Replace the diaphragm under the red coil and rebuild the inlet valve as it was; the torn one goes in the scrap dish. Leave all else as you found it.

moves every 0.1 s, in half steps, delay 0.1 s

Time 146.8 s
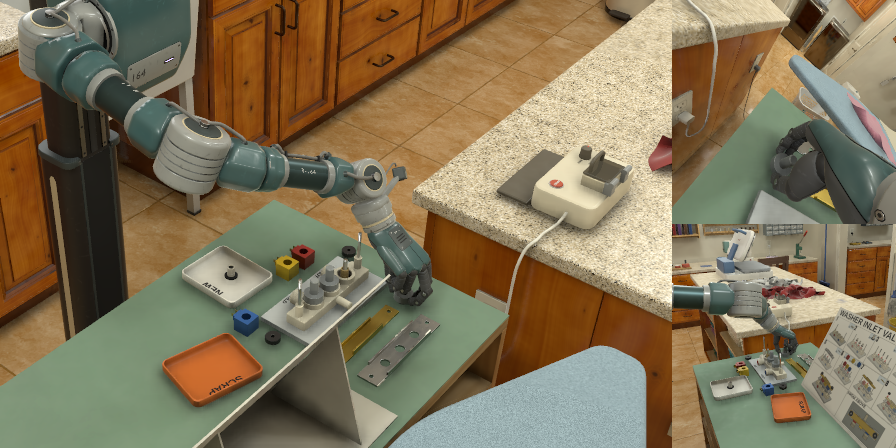C536 R543793600500600500581500441026t515526624i524566625m507569625r490542556l478541551e453713580

Rt500499500i500501500m500501500
Rt500499500i500502500m500502500
Rt500498500i500502500m500502500
Rt500497500i500503500m500503500
Rt500497500i500503500m500503500
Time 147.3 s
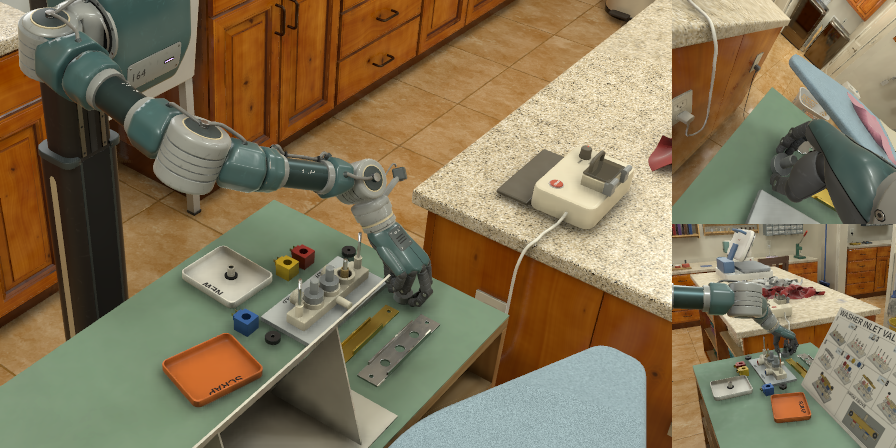C536 R543793600500600500581500441031t515524624i524569625m507571625r490542556l478541551e453713580

Rt500497500i500504500m500501500r500499502l500499502
Rm500501500r500499504l500498505
Rl500499504
R501490502r500499506
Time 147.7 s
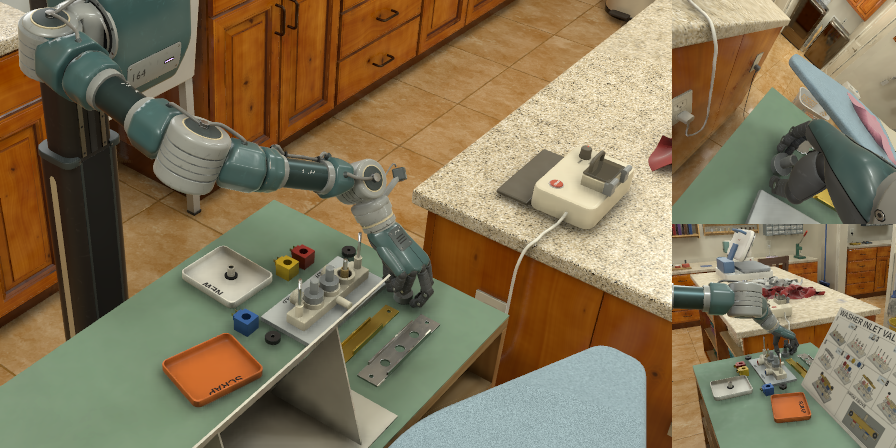C536 R543793600500600500581500441037t515521624i524573626m507573625r490541558l478540553e453713580

R501472502l501500502
R500444503r500499505
R498414504r500500502e494446487
R494394505r500500502l500500502
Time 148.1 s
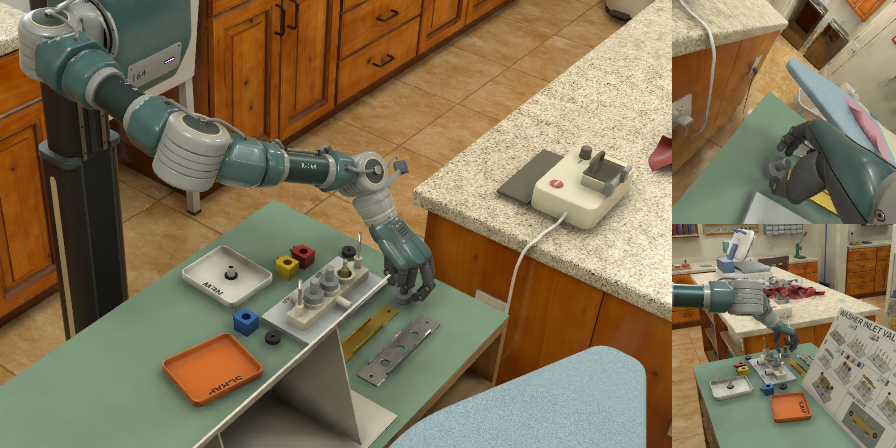C536 R543788600500600500581500441038t515520624i524573626m507574625r490540564l479539556e452710578

R484386505
R456406509t500505500i500494500m500496500l500500503
R423434512e456452461
R402468514i500494500m500496500e444464455
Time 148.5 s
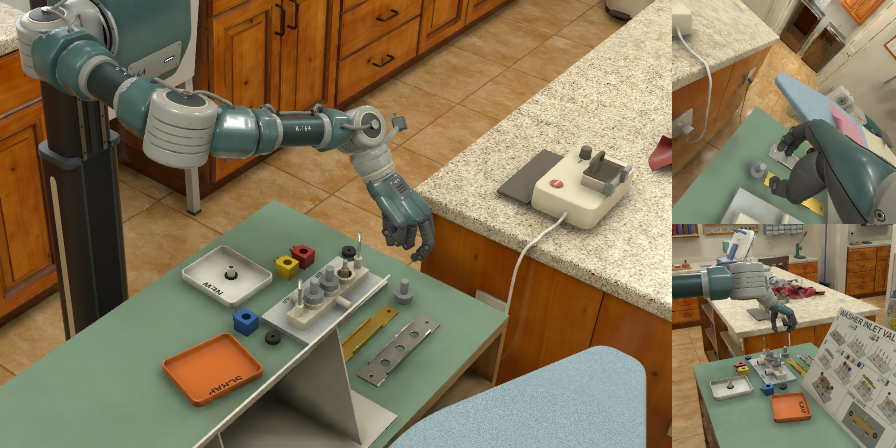C536 R539766601500600499581500441037t515521624i524572626m507573625r490540566l479539559e448697573

R396490516t500504500i500496500m500496500
R414520514t500503500m500496500
R447550511i499497500m500499500r500500499l500500499
R475566507501500502500t500501500i499500500m500499500r499500500
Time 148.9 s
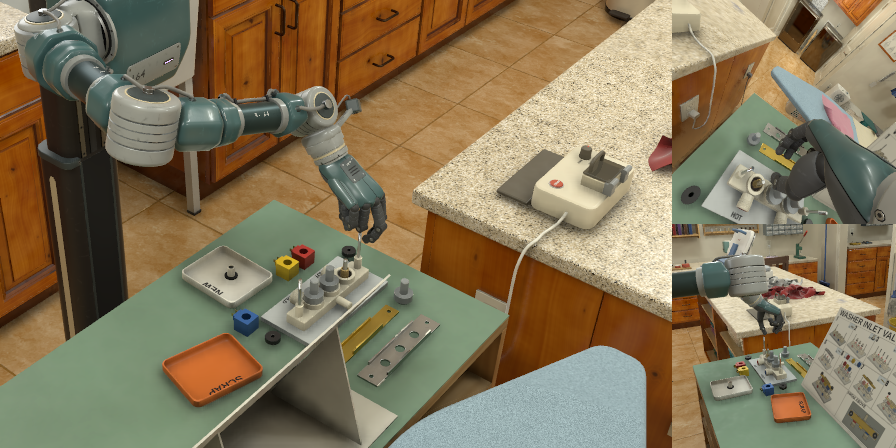C536 R519763603501600499581499441025t515527624i524566626m507567625r490540566l479539560e438693565

R492558506t500502500i500499500m500499500
R497538502t501507498i500497499m500496499r500500498l500500499e505518503
R498518504t500501500i500501500m500499500r501500500l501500500
Ri500501500
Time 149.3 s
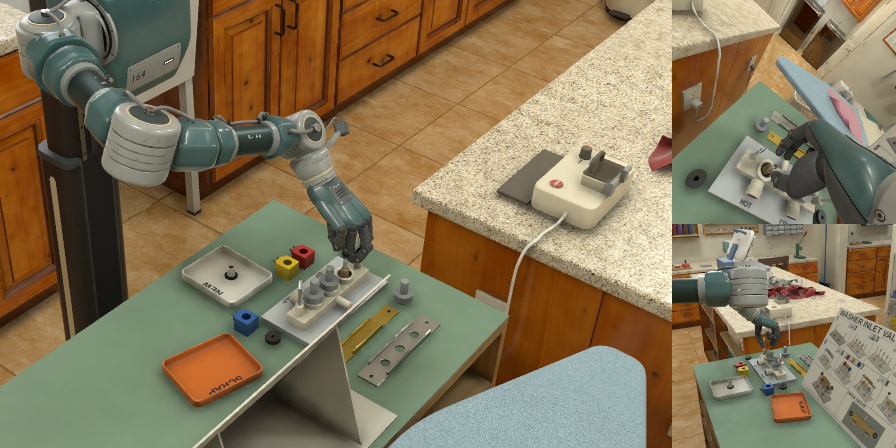C536 R516775604500600500581500441020t515529624i524564625m507566625r490540566l478539559e437699564

Rr500500501
Rl500500501
Rt500499500
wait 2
R500508503
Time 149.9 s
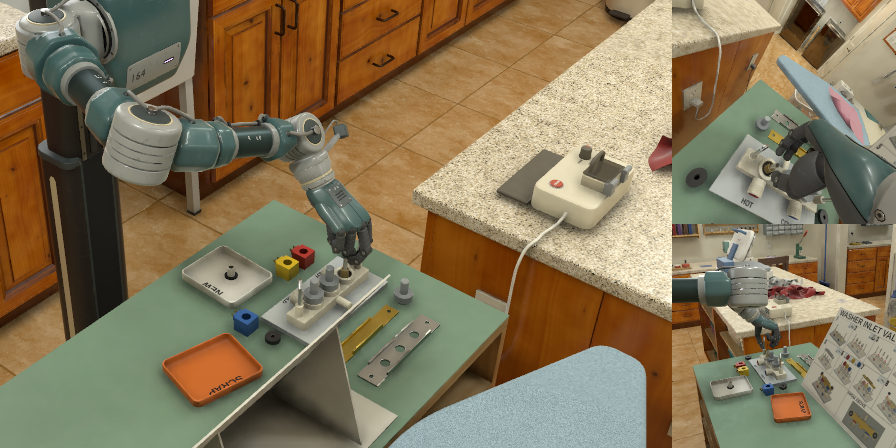C536 R516775604500600500581500441022t515528624i524565625m507565625r490540566l479539560e438699565

R498520501
R498532501
R500536500
R500530503
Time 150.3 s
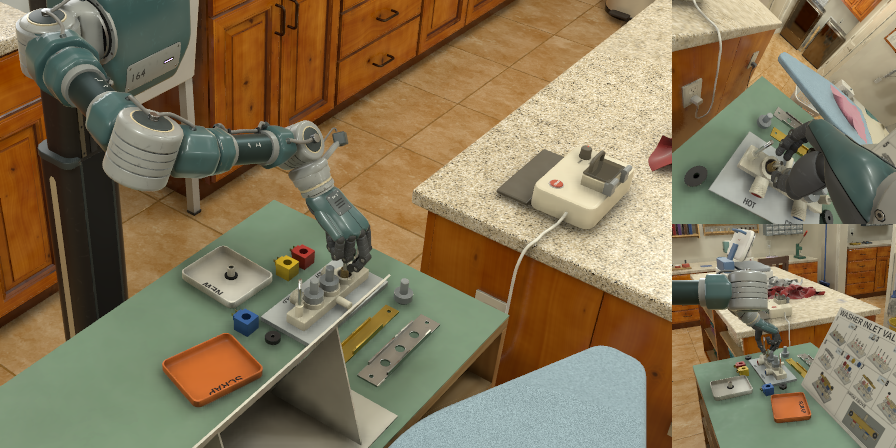C536 R516780604500600500581500441022t515528624i524565625m507565625r490540566l479539560e438702565

R500520503
hold
hold
hold
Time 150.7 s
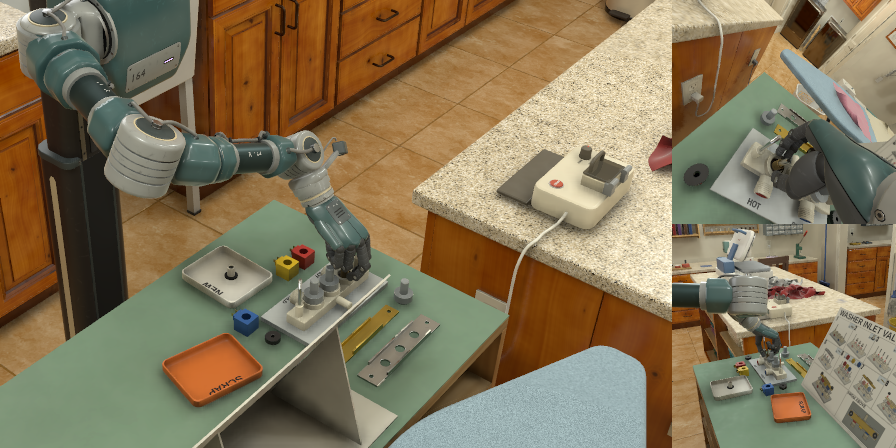C536 R516784604500600500581500441022t515528624i524565625m507565625r490540566l479539560e438705565

Rt500504500i500495500m500496500
hold
Rt500504500i500495500m500496500
Rt500504500i500500499m500496500
Rm500496500
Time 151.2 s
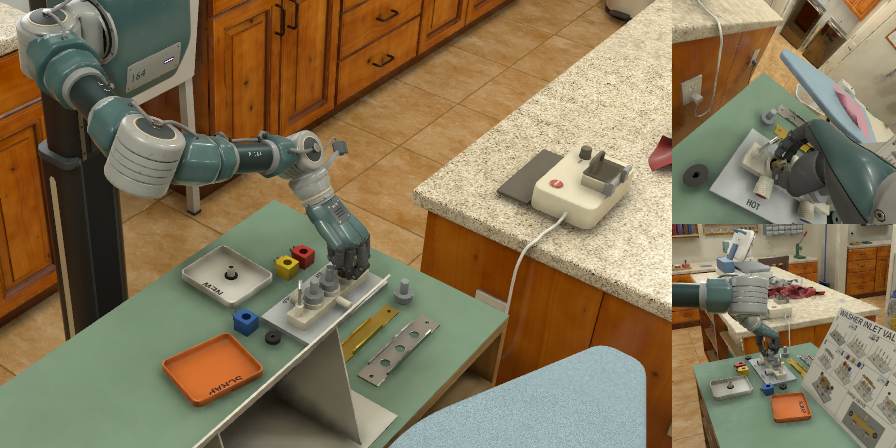C536 R516783603500600500581500441014t515532624i524562626m507561625r490540566l479539560e438705565

Rt500504500m500496500
Rt500504500m500495500
R500500503t500500499m499500500
Rt500504499i499499500m499498499r500500499l500500499
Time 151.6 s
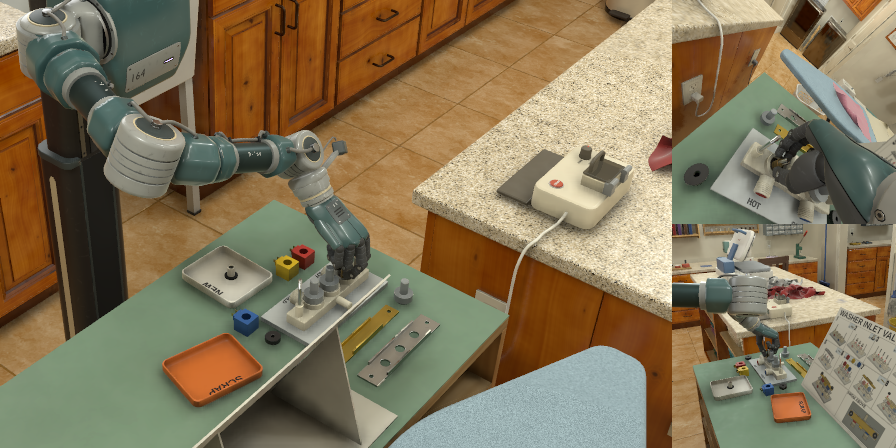C536 R516783604500600500581500441010t515535625i524563625m507558626r490540566l479539560e438705565

Rt500507497i499497499r500500497l500500497
R500492503t500504499i500499500
R500476503i500499500r500500497e499484498
R501450502t500501500r500500497l501500498e498466497
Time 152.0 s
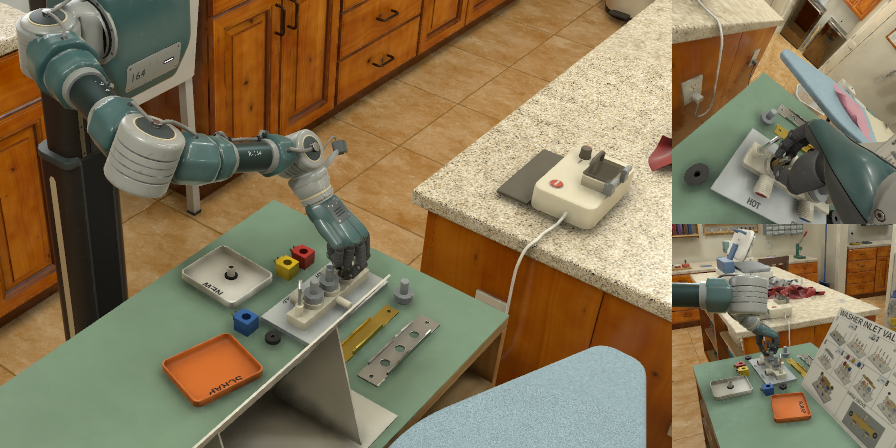C536 R516783604500600500581500441008t515537623i523561625m506558625r490540563l479539557e438705565

R500420503r500501498l500501498
R488408494
R473414478t499502500e460446478
R453438460
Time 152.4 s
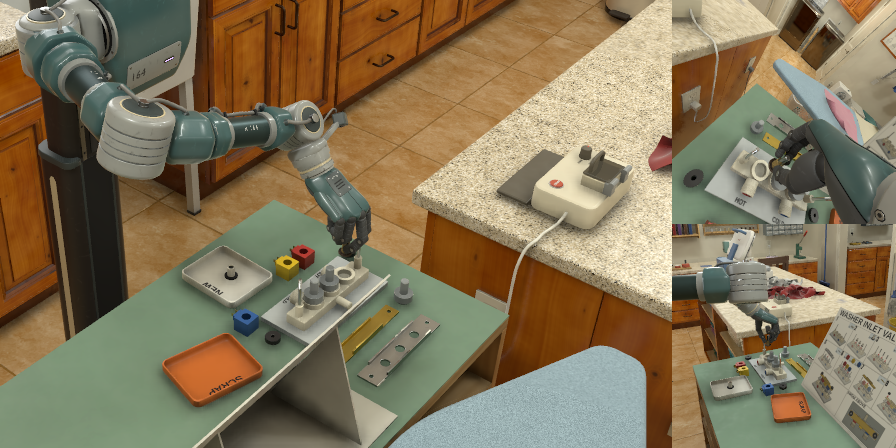C536 R515767602500600500581500441008t516536624i523561625m506558625r490541561l478540555e436696563

R434468443
R423490431i500499500m500497499
R419498427e391498462
R420498428t499503499e390496470
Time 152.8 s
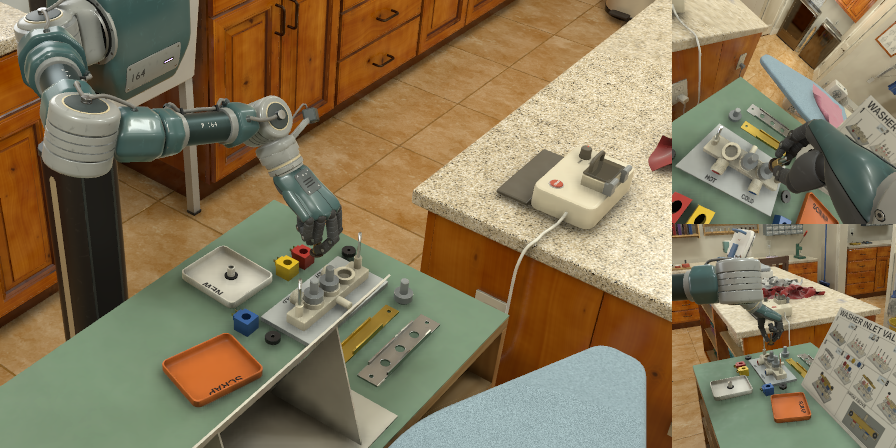C536 R501761589500600500581500441008t515536624i523561625m506557625r490541561l478540555e419691555

R420498431e386500478
R420500431e385506487
R418500429i500499500e381510495
R418500429e380512503
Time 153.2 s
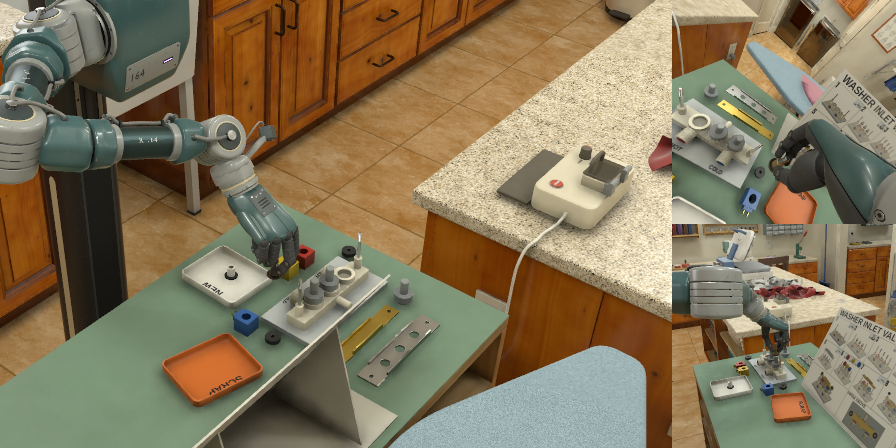C536 R484760574500600500581500441007t515536624i523561625m506557625r490541561l478540555e395691550

R418502429e385514512
R424514433
R432534439
R446564454
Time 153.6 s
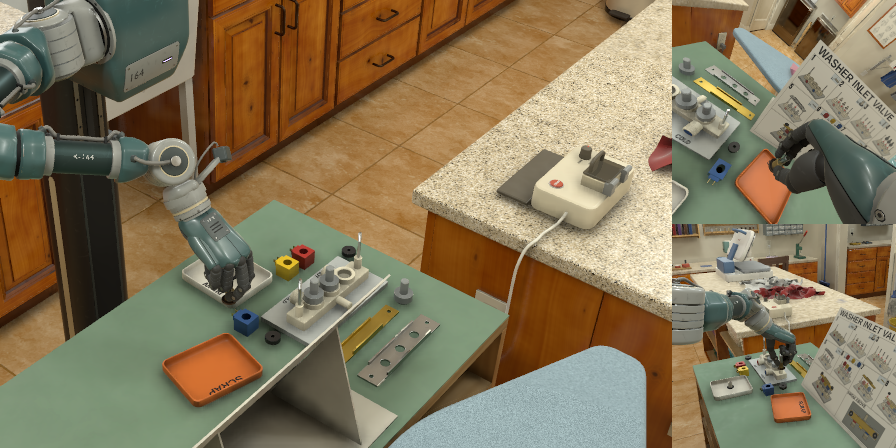C536 R467763558500600500581500441007t515536624i523560625m506557625r490541561l478540555e371694552

R469586474
R487598490
R497594500e524518491
R498574504
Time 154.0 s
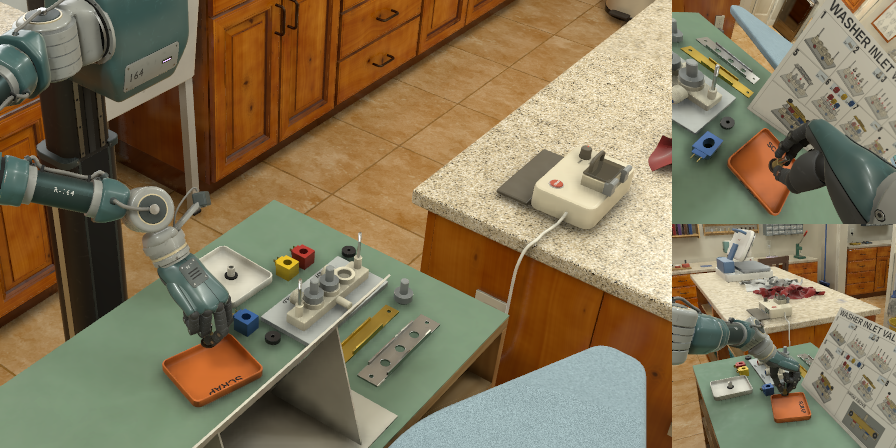C536 R461781553499600500581501441007t515536624i523560625m506557625r490541561l478540555e365700554

R498550504t499504499r500501499
R497530502t499503499
R498512501
R501502502
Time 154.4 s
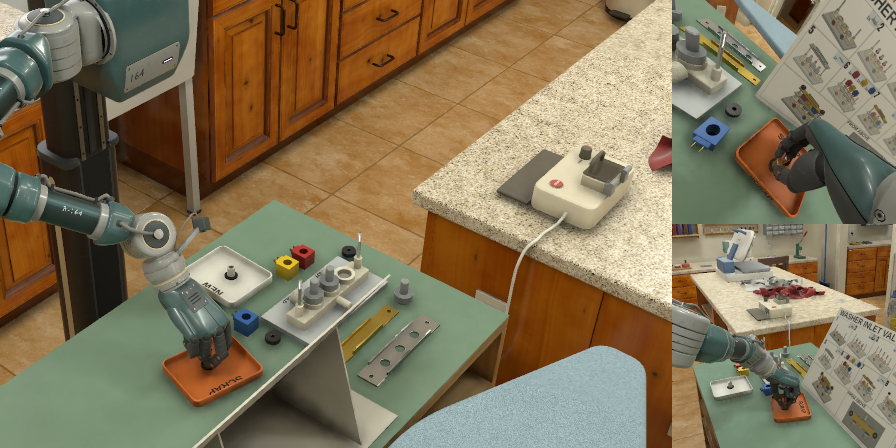C536 R461791553500600500581500441007t515536624i523560625m506557625r490542560l478540555e369703553

hold
hold
hold
Rt500502500m500499500
Rt500501500m500500501
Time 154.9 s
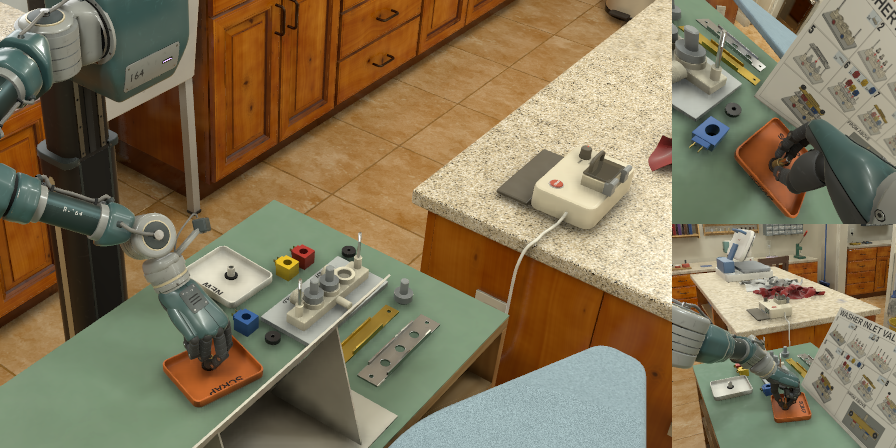C536 R461791553500600500581500441007t515536624i523560625m506557625r490542560l478540555e369703553

Rt500499500i500501500m500501500
Rt500498500i500502500m500502500
Rt500497499i500503500m500503499
Rt500497500i500504500m500504500
Rt500497500i500502500m500504500r500499501l500500501
Ri500500501r500499503l500500502
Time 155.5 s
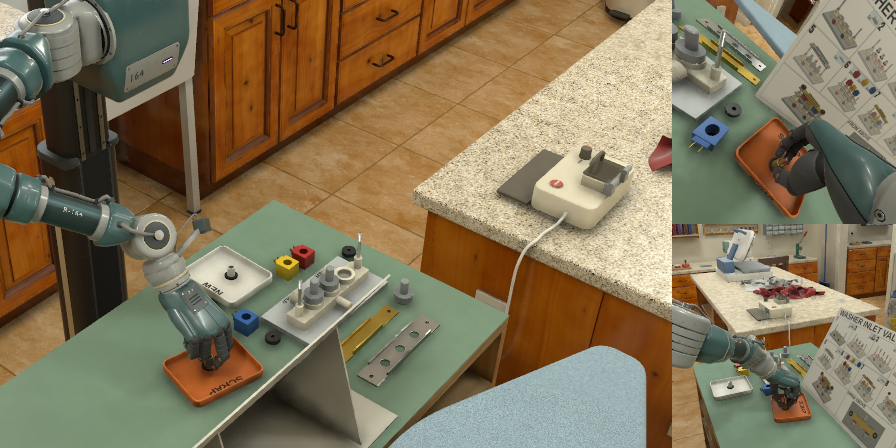C536 R461791553500600500581500441013t515533624i523563625m506560625r490542560l478540555e369703552

R500490503t500498500i500499500r500499504
R500474503r500499504l500500502
R500452503
R500434503l500500501
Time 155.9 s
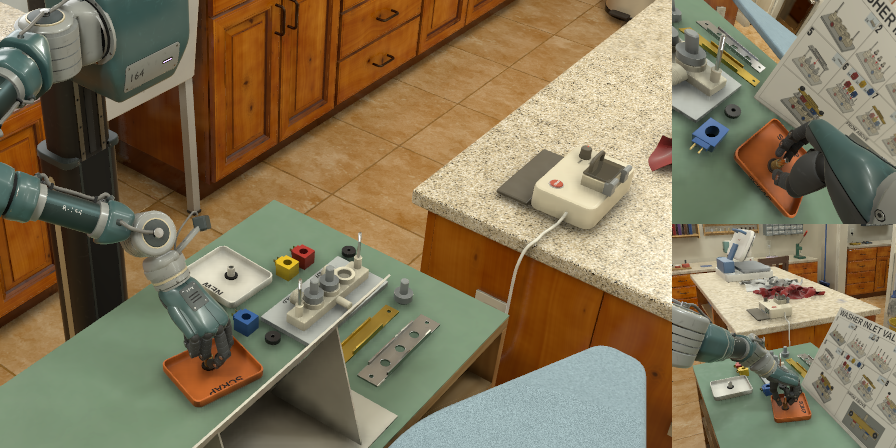C536 R461789553500600500581500441017t514531624i523563625m506563625r491540564l478540557e368702553

R500434503r499500501l501499502
R500450503
R501472504
R500488503
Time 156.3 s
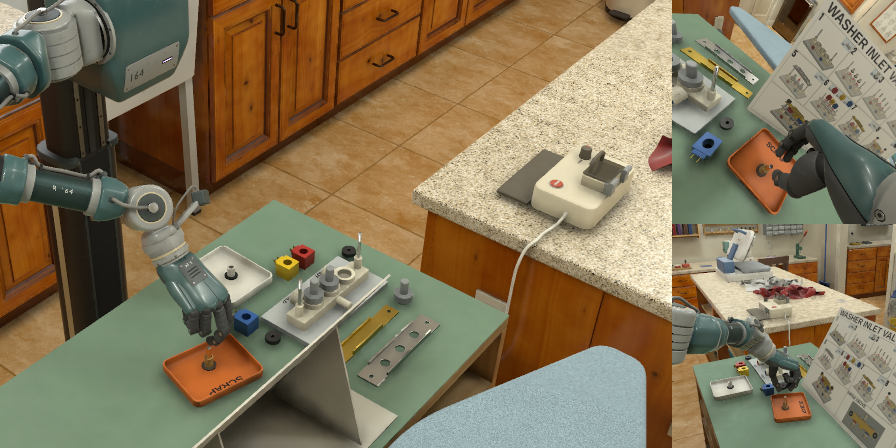C536 R461777553500600500581500441017t514531624i523563625m506563625r490540566l479539559e364699554

R500496503
hold
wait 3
Rt500495501i500507502m500497498
Rt500483503i498520503m499486486
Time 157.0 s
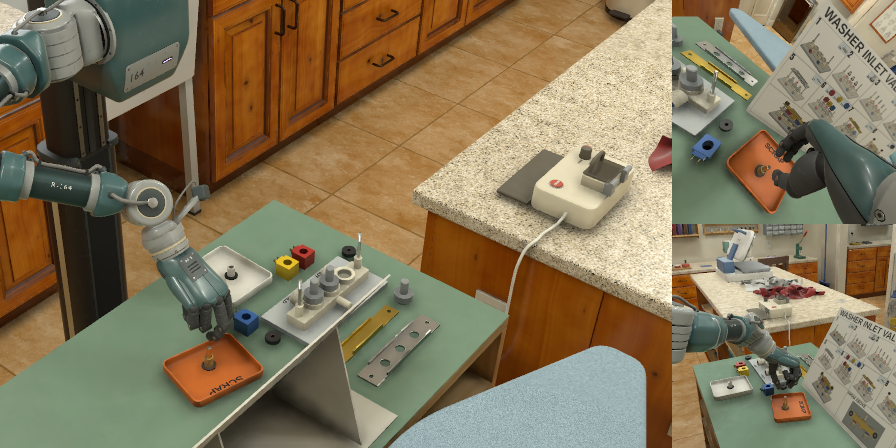C536 R461775553500600500581500441017t514531624i523563625m506563625r490540566l479539559e363699554

Rt500468501i497534501m500480467
Rt500464498i494534497m500486460
Rt501473496i494523495m501495466
Ri495510497
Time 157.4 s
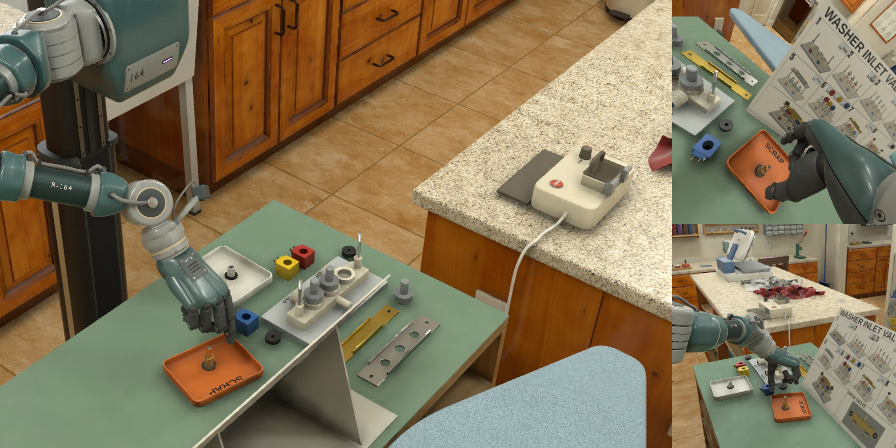C536 R461775553500600500581500441052t514502626i520596627m505543594r490540566l479539559e363699554

Rm501500492
hold
Rm500500498
hold
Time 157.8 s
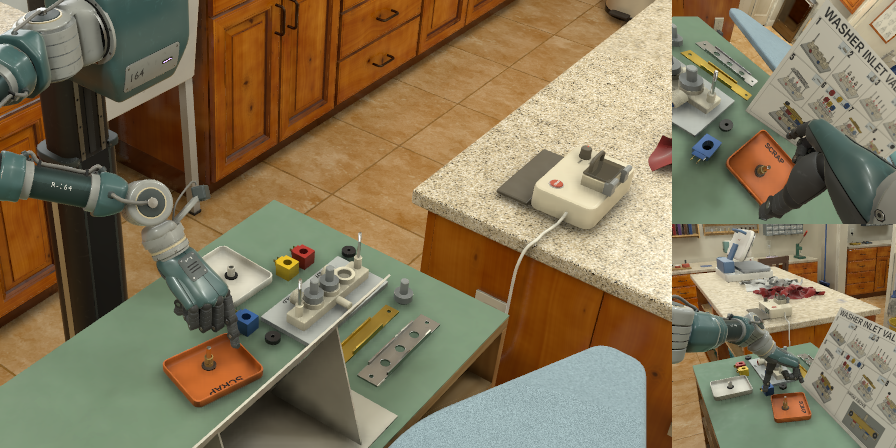C536 R461775553500600500581500441071t515488623i516605624m506544575r490540566l479539559e363699554

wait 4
R503508500t500510502i500490502
R503518498t500515502i500485502
R502528499t500516501i500484501
R500530500t500512500i500489500e512502496
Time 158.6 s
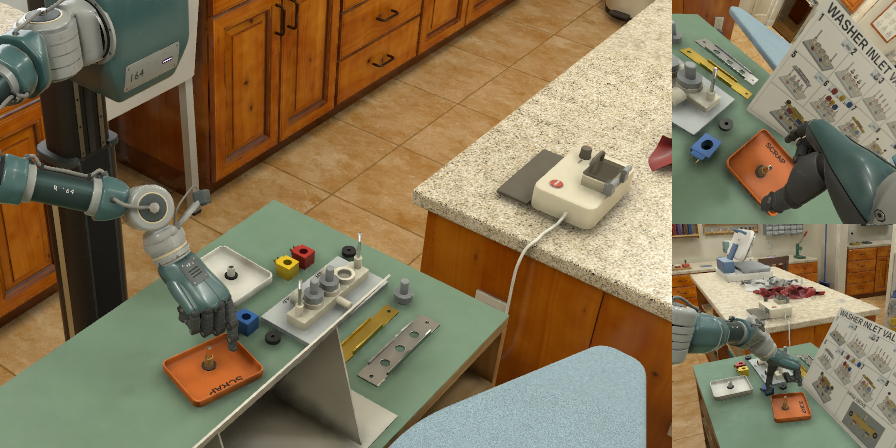C536 R462778552500600500581500441055t515499625i516594626m506544574r490540566l479539559e364699554

R500522503t500510500i500489500
R501510504t500512500i500488500
Rt500513500i500489500
Rt500511500i500488500
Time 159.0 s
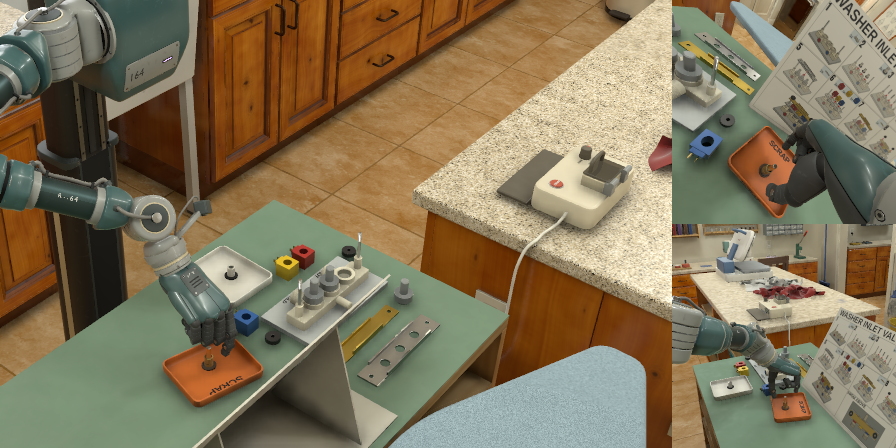C536 R462782552500600500581500441033t515513625i516579626m506544574r490540566l479539559e366700553

Rt500509500i500488500
Rt500509500i500489500
Rt500509500i500494500
Rt500502499i500496499
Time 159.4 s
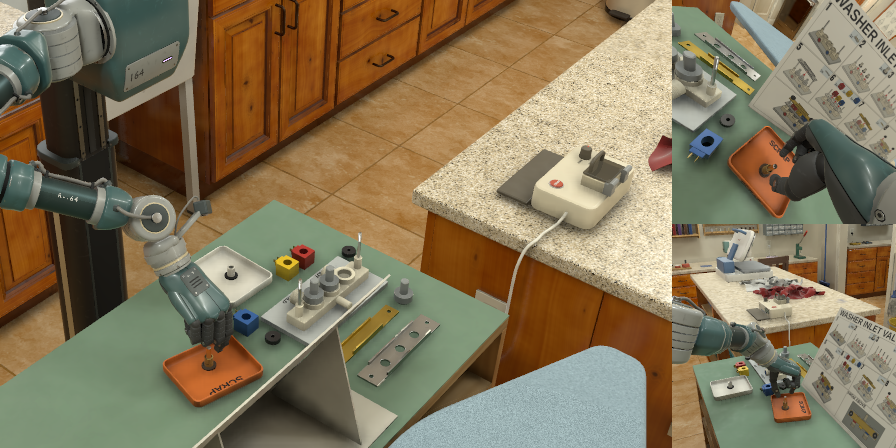C536 R462782552500600500581500441015t515525625i516566626m506543574r490540566l479539559e366700553

Rt500506498i500492498m500500498r500501498l500500498
Rt499500500i500499500m500500501r500501500l500499500
Rt500504499i500497499m500500499r500500499l500500499
Rt500505499i500496499m500500497r500500497l500501498
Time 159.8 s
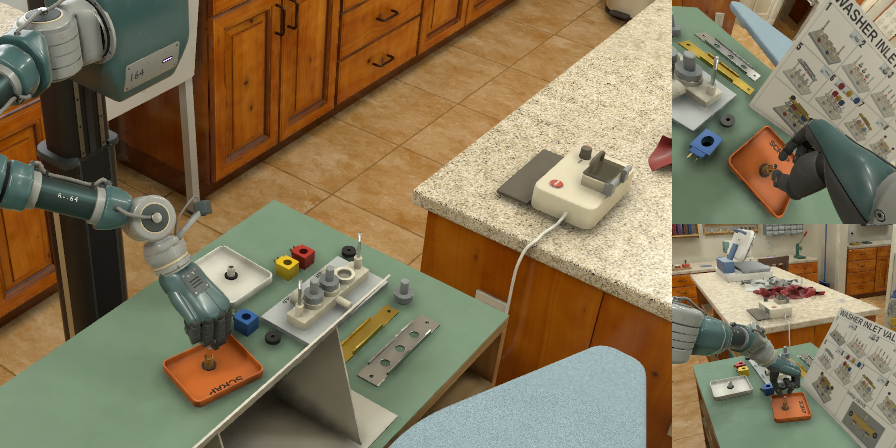C536 R462782552500600500581500441008t515529624i516561625m506543574r490541565l479539559e366700553

Rt500500501i499502500m500500501r500500501l500500501
Rt500500501i500501500m500500501r500500501
Rt500498501i499505501l500500502
Rm500500501r500500501l501500501
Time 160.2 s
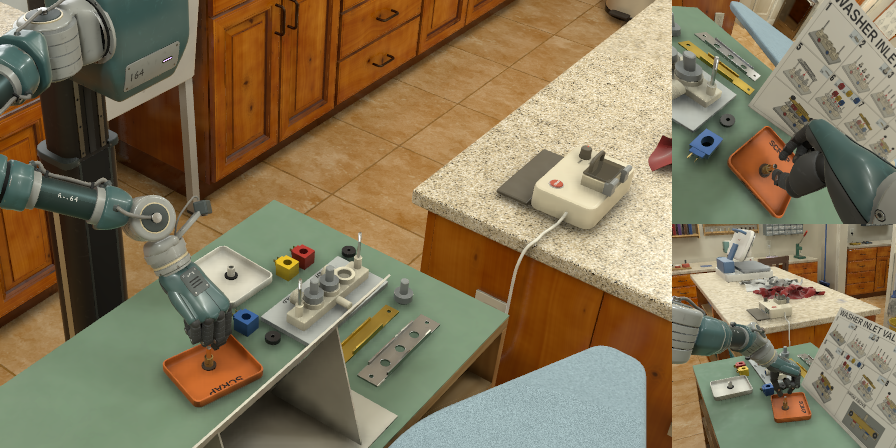C536 R462782552500600500581500441007t515531624i516562625m506543574r490540566l478539559e366700553

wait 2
R498512501
R500524500
R501528502
R501522504
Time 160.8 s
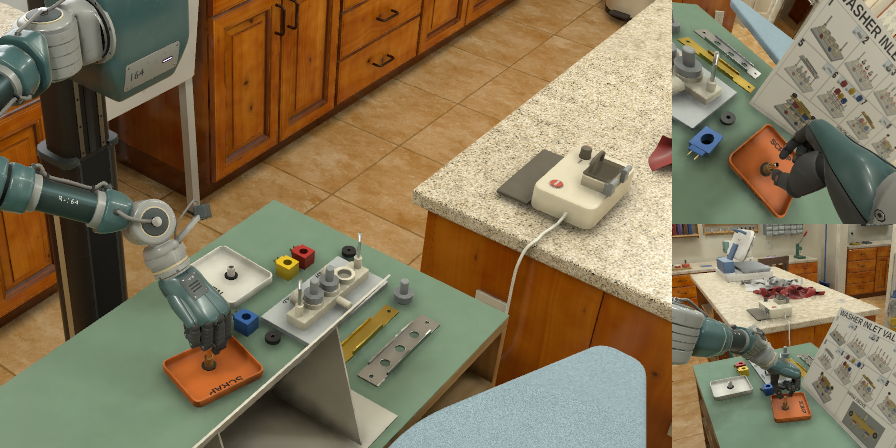C536 R462785552500600500581500441007t515531624i515563625m506543575r490540566l479539560e367701553

R500512503
hold
hold
Rt500503500i500499500
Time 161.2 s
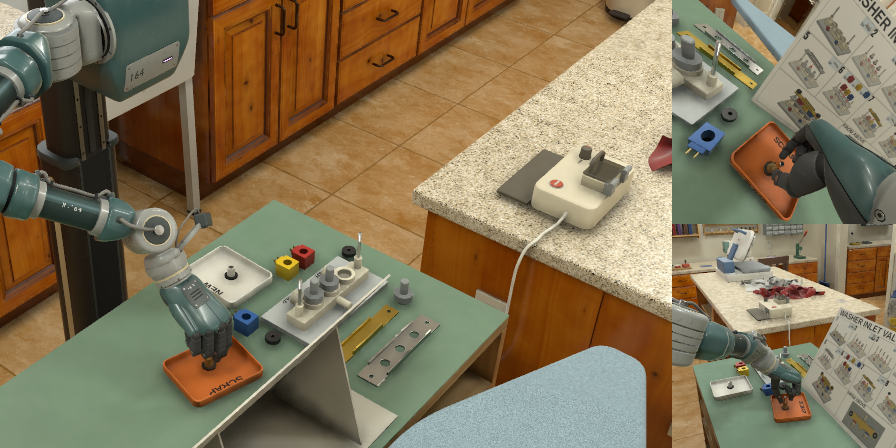C536 R462788552500600500581500441007t515531624i515563625m506543575r490540566l479539560e368702553

Rt500505500i500496500
hold
Rt500504500i501496500
Rt500504500i501496500
Rt500504500i501496500
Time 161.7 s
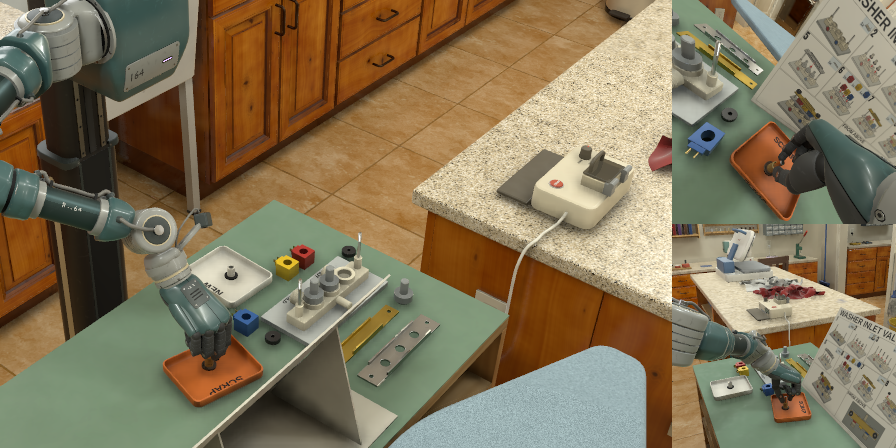C536 R462788552500600500581500441001t515535624i516559625m506543575r490540566l479539560e368702553

Rt500504500i500496500
Rt500502499i500498499l500500499
Rt501506497i501494497m500500497r500500497l500500498
Rt501507497l501500497
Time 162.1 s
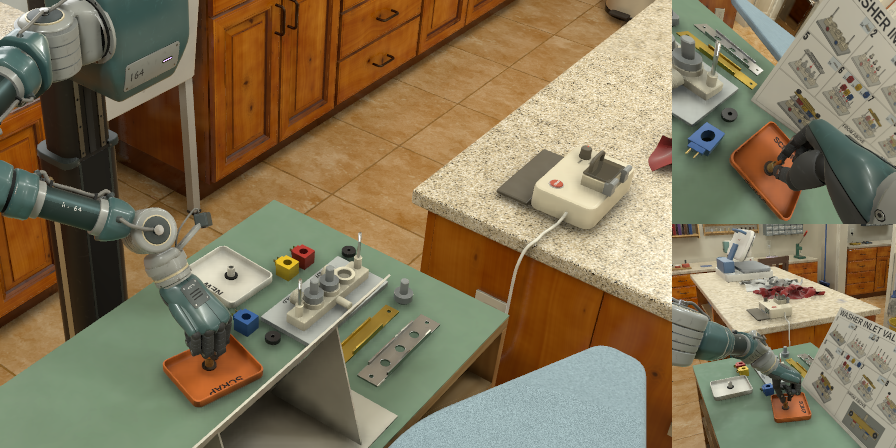C536 R462788552500600500581500441000t515537625i516557626m506543575r490540566l479539560e368702553

R500496503500502500500t501508498i501493498m500500497r500500497
R500480503500504500500t500507498m500500497r500500497l501500497
R499464506500506500500m500500497r500500497
R501460517499512498500m500500497r500500497l500500498
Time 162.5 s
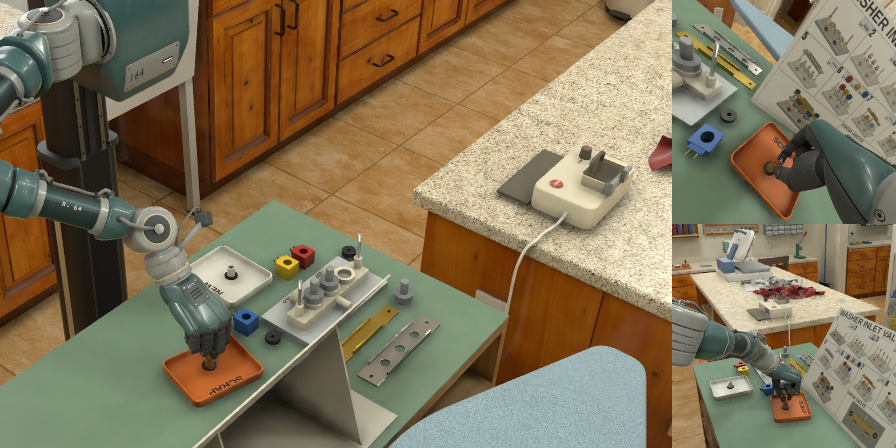C536 R462786552500600500580500440000t515538624i516557625m506544571r490540563l479539557e368701553

R502464534500518500500m500500497r500500497l500500498
R504478566500528500500
R508490593498534501500t501507498m500500497r500501498l500501498e567504485
R507500609498538501500e597508484
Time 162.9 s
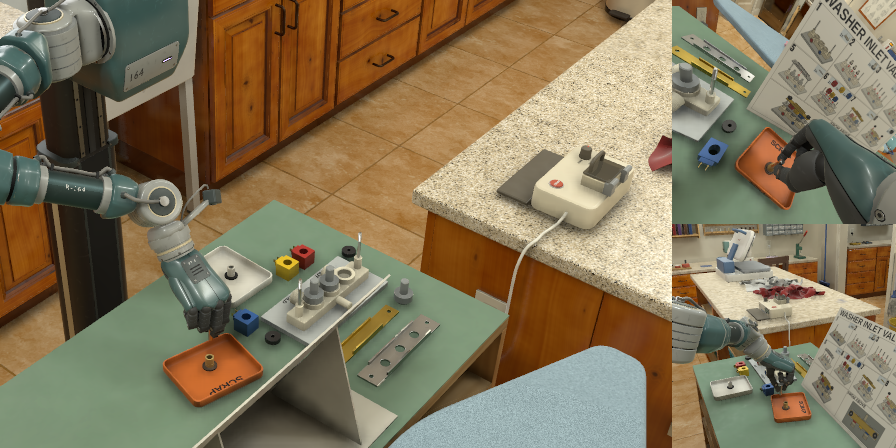C536 R462779559500600500571500430000t515538624i516556625m506544567r490540559l479539554e370701552

R507500612498540501500
R505502613501540502500m500501498r500501499l500501499
R507500615501540502500
R507500615500540503500e647542524
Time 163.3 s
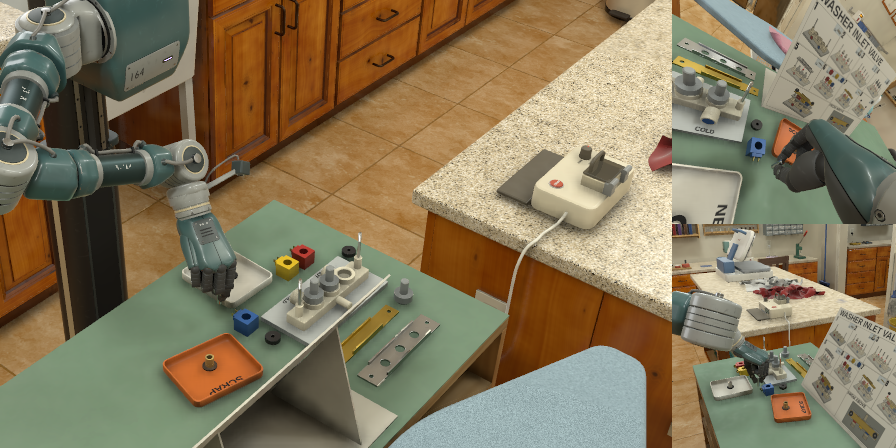C536 R464779581501600500549500413000t515538624i516556625m506544565r490541558l478540553e393705550

R507500612498540501500e646546540
R506500597498536501500e628532546
R504502579501528502500e603506543
R501510550501516502500e567496533
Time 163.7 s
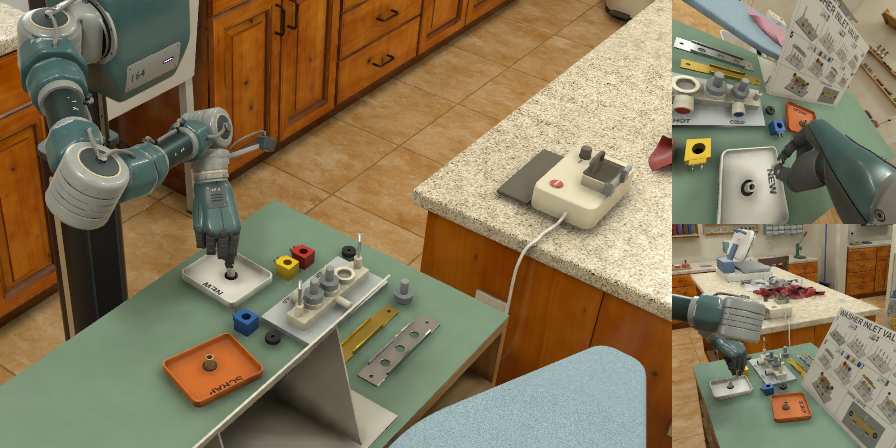C536 R465779603501600499523499403000t515538624i516556625m506545564r490541558l478541552e422713557

R499518524501508502500e533498520
R497516510e513500510
R500508503
R501502504500500500500
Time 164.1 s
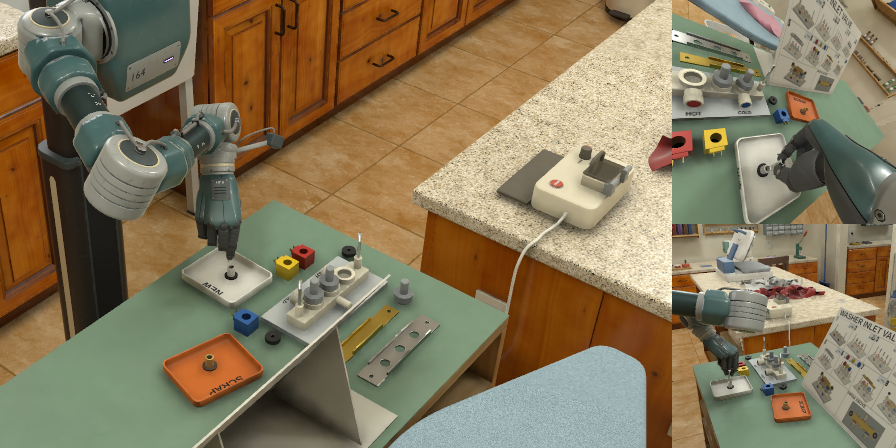C536 R465782610500600500515500401000t515538624i516556625m506545564r490541558l478541552e432713562

hold
hold
hold
hold
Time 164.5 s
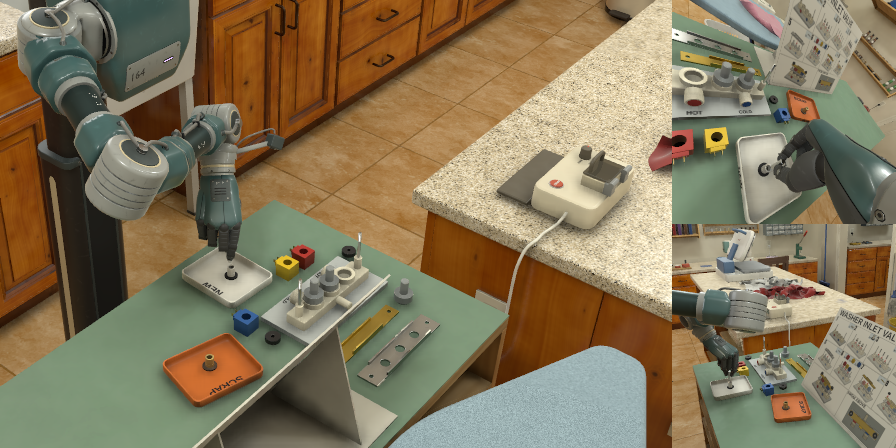C536 R465782610500600500515500401000t515538624i516556625m506545564r490541558l478541552e432713562

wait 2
R500502503497500500500
R502504506493500498500
R502506509489500496500
R501508507490500497500
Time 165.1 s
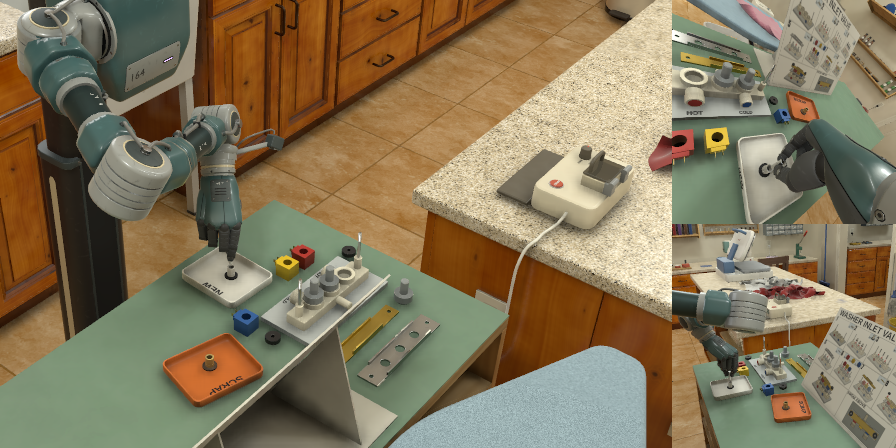C536 R465783610501600497515497401000t515538624i516556625m506545564r490541558l478541552e433714563

R501510507493500498500
R499510506494500499500
R498512504
R500512503
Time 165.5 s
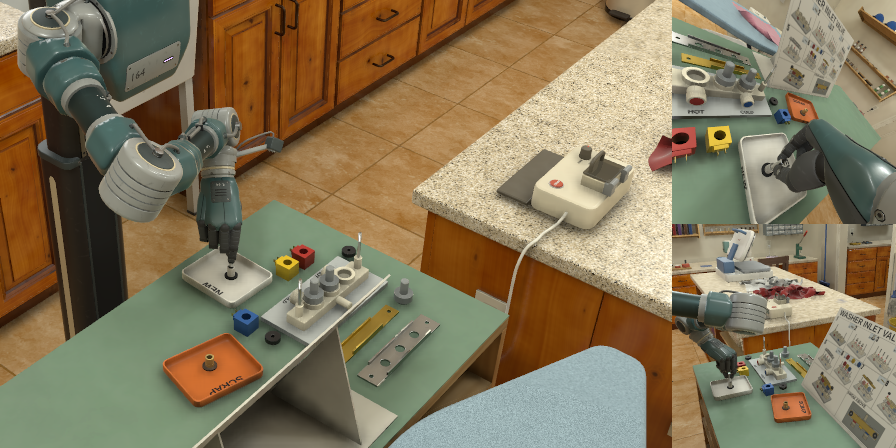C536 R466785611502600492515492401000t515538624i516556625m506545564r490541558l478541552e436716566

R500512503
R500510503
R500506503
R500502503
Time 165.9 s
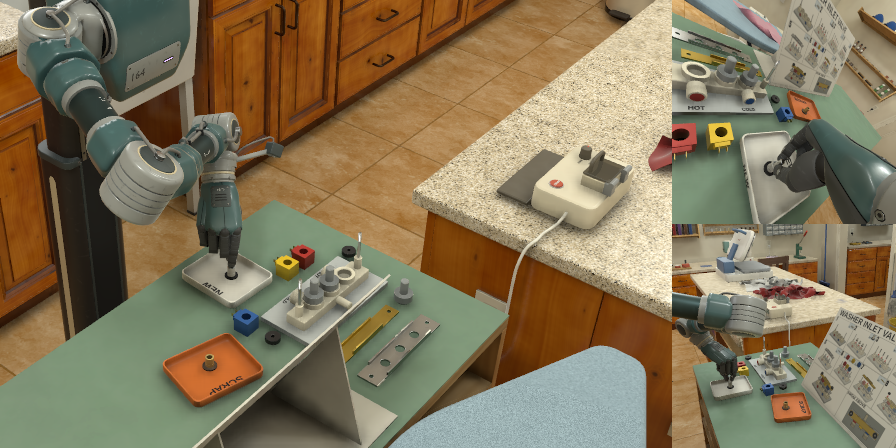C536 R466788611502600492515492401000t515538624i516556625m506545564r490541558l478541552e436718566

hold
R500500503
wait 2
Rt501506498i501494498r500501500
Rt500502499i500498499
Rt500499500i500501500r500499500
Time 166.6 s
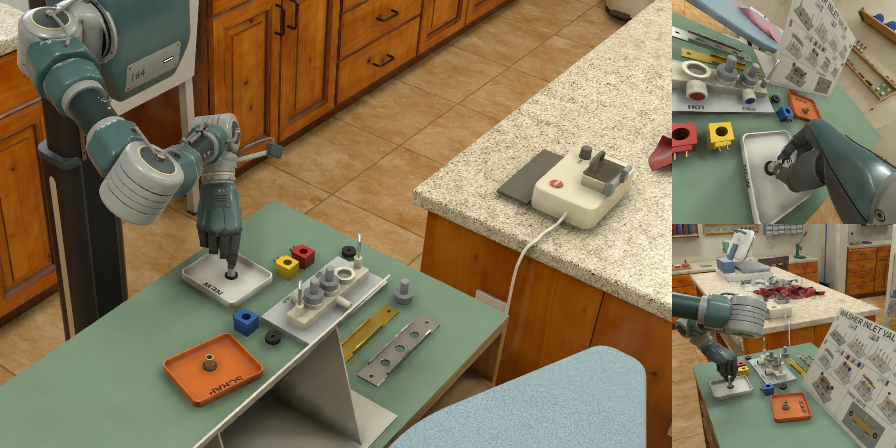C536 R466788611502600492515492401000t515538624i516556625m506545564r490542557l478541552e436718566

Rt500499500r500499500
Rt500498500i500502500
Rt500498500i500502500
Rt500498500i499503500
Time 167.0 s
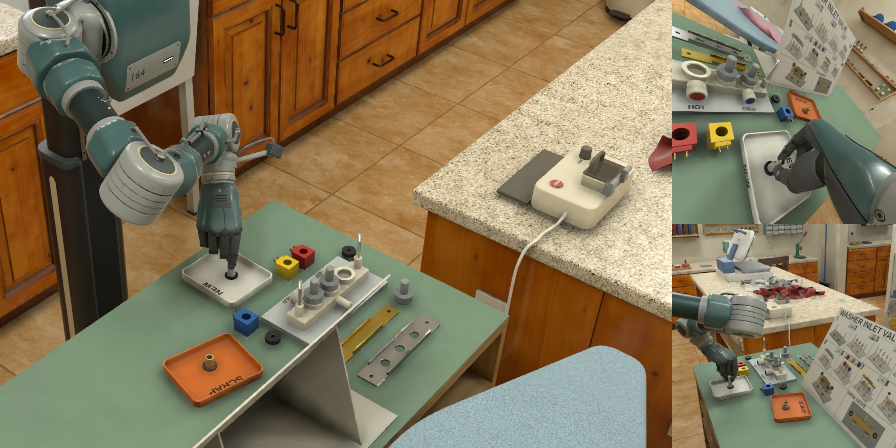C536 R466788611502600492515492401000t515536624i516558625m506545564r490541558l478541552e436718566

Rt500498500m500500502r500500502l500500502
Rt500498500m500501504r500498503l501498503
R500488503m500499506r500499506l501499505
R500474503m500500504l500500503
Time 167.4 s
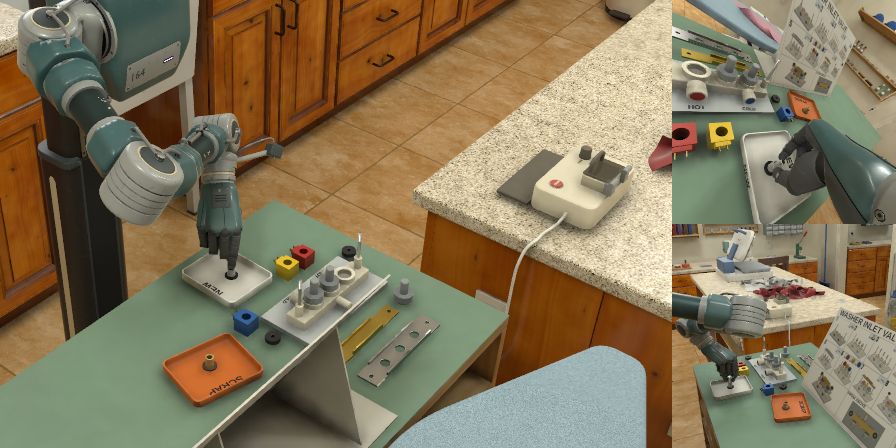C536 R466788611502600492515492401004t515534624i515561625m506545566r490541559l478540554e436718566

R500458503l500500503e499474493
R498446501m500500502r500500502e505454493
R500450503r500500502l500500502e506454495
R500466503m500500502l500500502e504468499
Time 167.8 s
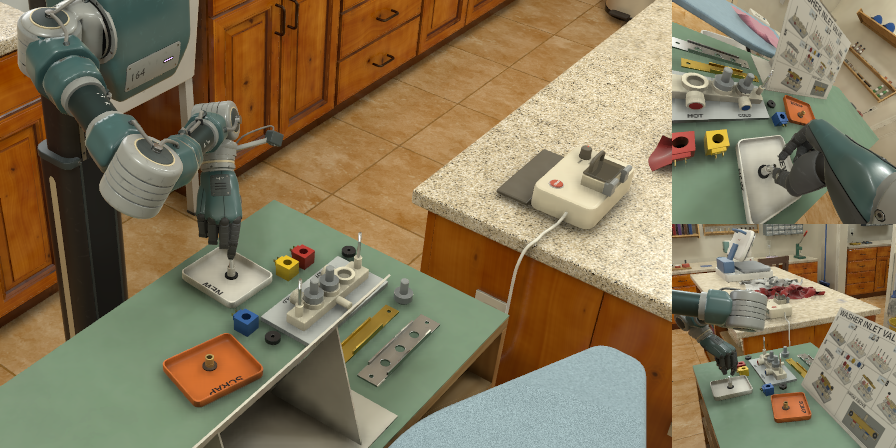C536 R465780611502600492515492401005t515533624i515561625m507545570r490540564l479540558e437713565

R500484503m500500502e500484497
hold
R500498503m500500502
hold
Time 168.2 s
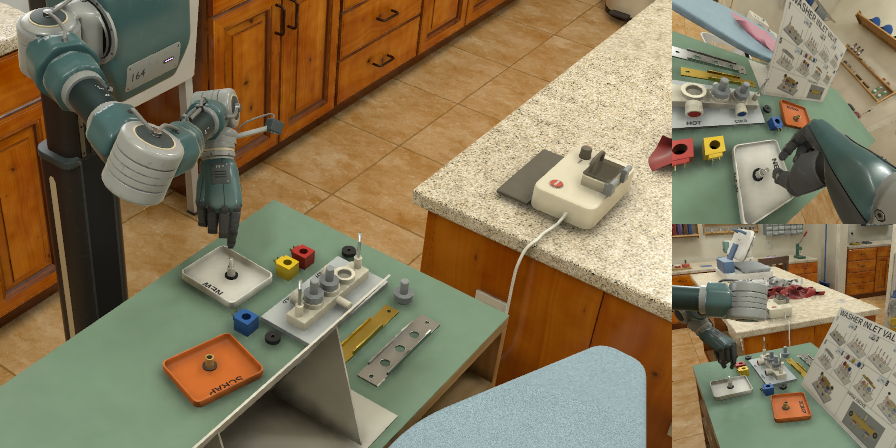C536 R465775611502600492515492401005t515533624i515561625m507544573r490540566l478540559e437708565

Rt500499500m500499501
hold
Ri500502501
Rt500492502i500511502m499500508
Rt500477503i500525502m498510530
Rt500464501i503535500m497537547
Rt501464497i507531498m500559541
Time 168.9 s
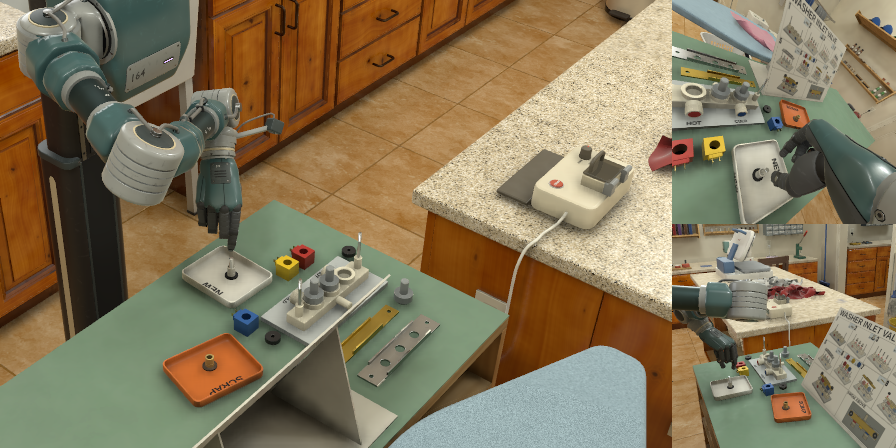C536 R465775611502600492515492401019t515524626i515572627m506544585r490540566l478540559e437708565

Ri508521496m501547521
Rm502528503
Rt500496499m501512500
Rm501507500
